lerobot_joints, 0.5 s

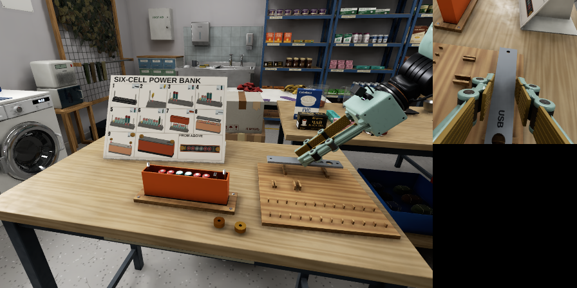R joints 80 57 102 77 47 -151, 403 -760 71, 72 3 -70, 5 -100 1, 37. Torso joints 223. Base. Camera 552 -119 363, 17 -90 -40, -98 -19 1
{"j1.pos": 80.3, "j2.pos": 56.8, "j3.pos": 101.8, "j4.pos": 76.6, "j5.pos": 47.1, "j6.pos": -150.9, "grip.pos": 21, "t1.pos": 223.0, "forward.pos": 0.0, "left.pos": 0.0, "turn_left.pos": 0.0}

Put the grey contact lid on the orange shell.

{"j1.pos": 73.3, "j2.pos": 51.6, "j3.pos": 107.5, "j4.pos": 84.0, "j5.pos": 44.3, "j6.pos": -150.8, "grip.pos": 16, "t1.pos": 223.0, "forward.pos": -0.1, "left.pos": -0.1, "turn_left.pos": 0.0}
